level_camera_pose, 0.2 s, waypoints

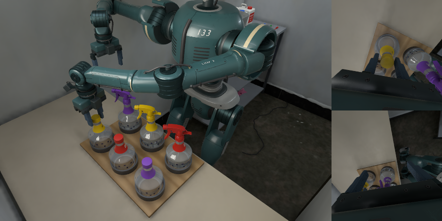R -257 497 876, -1 100 0, 71 1 70, 110. L -281 590 636, 1 100 0, 56 0 83, 44. Base. Camera 748, -1 65 76, 100 1 0
R436624469499600500571501570110 L430647409501600500556500583044 B500500500

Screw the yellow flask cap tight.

L430648409500600500532500595001
